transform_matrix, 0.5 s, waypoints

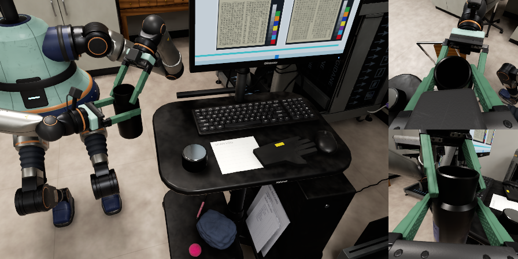R 322 291 879, -41 90 -14, 91 41 -1, 80. L 332 280 919, 54 -55 -64, -72 -69 -1, 61. Camera 1083 261 1409, -73 23 -65, 29 96 1
right matrix: -0.052 0.912 -0.407 0.322 0.130 0.410 0.903 0.291 0.990 -0.006 -0.140 0.879; gripper: 0.080
left matrix: 0.437 -0.720 0.539 0.332 -0.461 -0.694 -0.553 0.280 0.772 -0.006 -0.635 0.919; gripper: 0.061

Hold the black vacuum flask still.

right matrix: -0.053 0.913 -0.405 0.321 0.130 0.409 0.903 0.293 0.990 -0.005 -0.140 0.879; gripper: 0.040
left matrix: 0.437 -0.720 0.539 0.331 -0.461 -0.694 -0.553 0.280 0.773 -0.007 -0.635 0.919; gripper: 0.051
